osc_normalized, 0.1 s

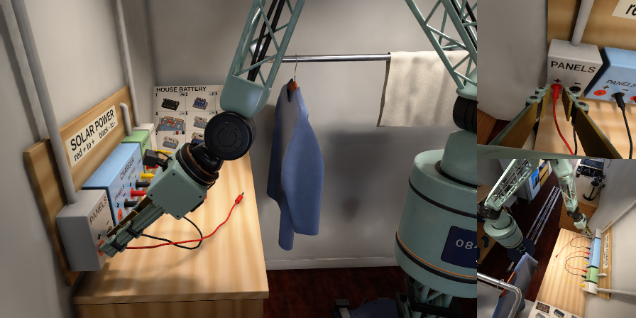R 504 -806 122, 22 -70 -68, -95 -30 0, 31. Base. Camera 935 -405 541, -87 -26 -41, -28 96 -2

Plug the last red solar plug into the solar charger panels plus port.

[-0.005, 0.022, 0.019, 0.000, 0.000, 0.000, 0.65, 0.000, 0.000, 0.000]
